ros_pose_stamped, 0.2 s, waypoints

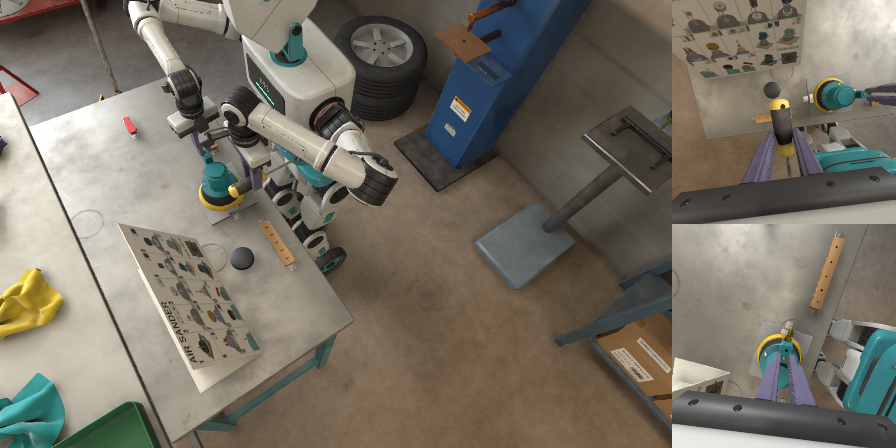R 353 -36 184, 1 0 -100, -99 -14 0, 14. L 318 228 328, 0 0 -100, 0 -100 0, 32. Base. Camera 536 782 1203, -33 -34 -88, -82 57 8
right_pose: {position: {x: 0.3529, y: -0.0357, z: 0.1838}, orientation: {x: -0.755, y: 0.655, z: -0.003, w: 0.001}}
right_gripper: {position: 0.0144}
left_pose: {position: {x: 0.3176, y: 0.2279, z: 0.3279}, orientation: {x: 1.000, y: -0.001, z: 0.000, w: 0.001}}
left_gripper: {position: 0.0318}
base: {forward: 0.0000, left: 0.0000, turn_left: 0.000}

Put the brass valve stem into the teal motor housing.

right_pose: {position: {x: 0.3529, y: -0.0357, z: 0.2028}, orientation: {x: -0.755, y: 0.655, z: -0.003, w: 0.000}}
left_pose: {position: {x: 0.3178, y: 0.2280, z: 0.3280}, orientation: {x: 1.000, y: -0.001, z: 0.000, w: 0.001}}
left_gripper: {position: 0.0000}
base: {forward: -0.0001, left: 0.0000, turn_left: 0.000}
